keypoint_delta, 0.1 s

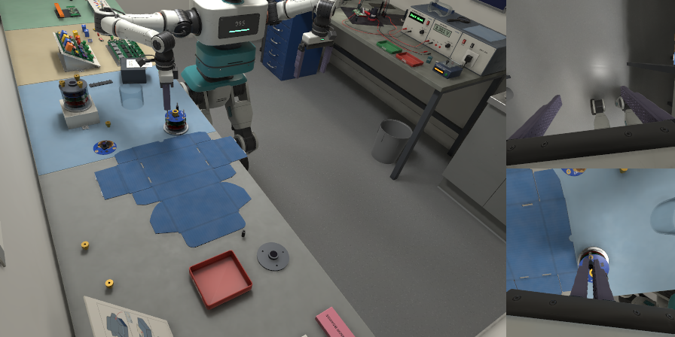R -243 825 1208, 0 100 0, -25 0 97, 9. L 322 713 1390, 0 100 0, -86 0 -51, 128. Base. Camera 948, 8 68 73, 99 -11 0

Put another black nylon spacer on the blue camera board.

R501500498498500508502500490 L500500500 B500500500
